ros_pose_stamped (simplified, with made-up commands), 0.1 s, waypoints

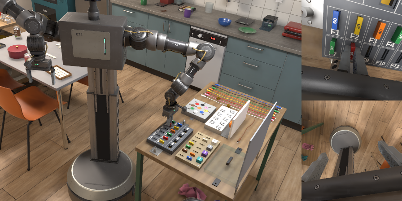R 378 -200 355, 0 0 -100, 0 -100 0, 110. L 194 480 26, 0 1 -100, 86 -51 0, 8. Base. Camera 1693 430 1169, -83 -4 -55, -9 99 6
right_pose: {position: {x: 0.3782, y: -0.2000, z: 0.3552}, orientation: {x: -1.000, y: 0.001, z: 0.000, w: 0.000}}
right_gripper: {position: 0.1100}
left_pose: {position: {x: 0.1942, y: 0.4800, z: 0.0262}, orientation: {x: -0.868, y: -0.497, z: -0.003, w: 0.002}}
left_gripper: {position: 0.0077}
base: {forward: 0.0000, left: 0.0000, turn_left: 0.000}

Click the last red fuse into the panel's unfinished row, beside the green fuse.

right_pose: {position: {x: 0.3784, y: -0.1994, z: 0.3550}, orientation: {x: -1.000, y: 0.000, z: 0.000, w: 0.000}}
left_pose: {position: {x: 0.1957, y: 0.4806, z: 0.0089}, orientation: {x: -0.868, y: -0.496, z: -0.005, w: 0.002}}
left_gripper: {position: 0.0000}
base: {forward: 0.0001, left: 0.0000, turn_left: 0.000}
